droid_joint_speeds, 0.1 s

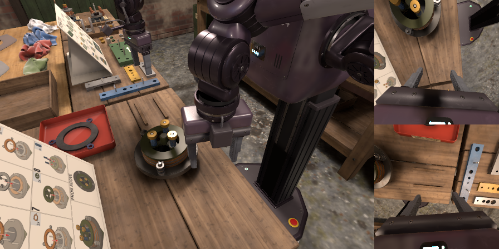R joints 147 60 -135 118 -84 25 -52, 408 -307 172, 0 1 -100, 18 -98 -1, 80. L joints 146 39 -131 120 -68 35 -125, 414 184 192, 0 0 -100, -96 30 0, 70. Torso joints 692. Base. Camera 574 424 537, -30 -68 -66, -90 44 -5

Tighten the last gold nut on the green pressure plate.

done
